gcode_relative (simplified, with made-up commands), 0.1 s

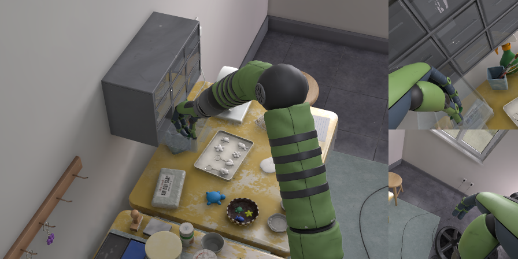R 649 55 581, 0 0 -100, 100 0 0, 118, tips 15 -28 141, 23 110 144, 6 110 144. L 452 768 293, 0 4 -100, -8 -100 -4, 11, tips 15 -29 146, 23 -55 144, 6 -55 144. Camera -597 139 1563, 60 35 -72, 48 -88 -3

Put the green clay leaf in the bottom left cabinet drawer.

T2 G91 G1 X0.0 Y0.0 Z0.0 A0.0 B0.0 C0.0 S11.1
T2 M100 (thumb) -0.4 1.9 0.0
T2 M100 (index) 0.0 -1.3 0.0
T2 M100 (middle) 0.0 -2.6 0.8
